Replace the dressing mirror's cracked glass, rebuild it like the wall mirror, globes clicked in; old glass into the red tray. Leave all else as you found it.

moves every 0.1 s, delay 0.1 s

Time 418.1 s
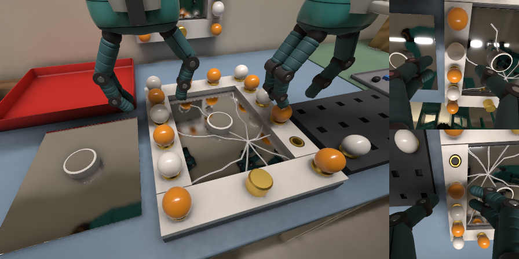C545 R540540306499600500404499473045t500468645i512531646m488531647e611485282 L484539302499600500597500526064t500541646i512460647m488460647e415470278 E491546

hold
hold
R502509500500500499500e501500500
R503518501t500502500i500497500m500497500
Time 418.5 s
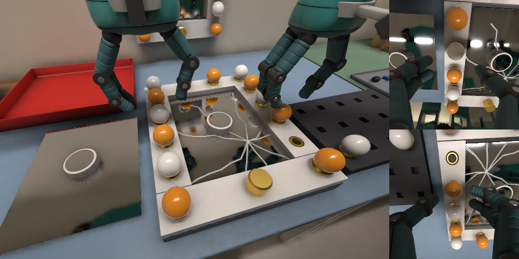C545 R539542307500600500404500473045t500468645i512531646m488531647e610485282 L484539302500600500597500526064t500541646i512460647m488460647e415470278 E491546

R502520501t500507499i500494499m500494499
R501517500t500502500i500497500m500497500
R500510499t500509500i500491500m500490500
R499504500t500510501i500489501m500489501
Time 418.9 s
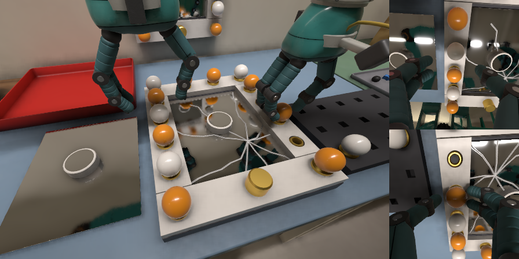C545 R540548307500600500404500473038t500472645i512527646m488527646e610488281 L484538302500600500597500526064t500541646i512460647m488460647e414470278 E491546

Rt500508500i500493500m500493500
Rt500506498i500495498m500495498
R501501500t500517492i500488494m500487494
Rt500527486i500479491m500478490
